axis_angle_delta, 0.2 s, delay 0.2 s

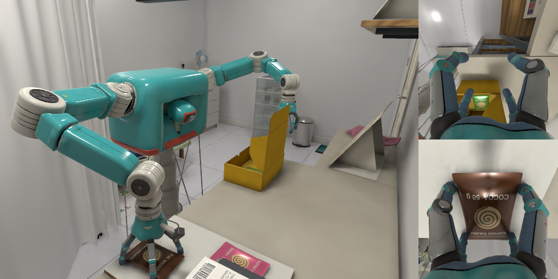R 406 -488 822, 1 0 -100, -67 -74 0, 126, tips 0 -72 123, 68 0 123, 0 69 123, -70 0 123. L 453 356 950, 2 0 -100, 71 71 2, 89, tips 0 51 123, 51 0 123, 0 -51 123, -51 0 123. Base. Camera 803 -856 1327, -51 79 -34, 84 55 2

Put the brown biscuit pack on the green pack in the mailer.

right position: -1.1 1.5 4.3; rotation: 0.05 0.05 -1.00 2.9; gripper: 11.2; thumb: 0.0 0.8 0.2; index: -1.7 -0.3 0.4; middle: -0.1 -1.9 0.4; ring: 2.1 -0.3 0.5
left position: 0.0 0.0 0.0; gripper: 8.9; index: 0.0 0.0 0.0; middle: 0.0 0.0 0.0; ring: 0.0 0.0 0.0
base: 0.0 0.0 0.0
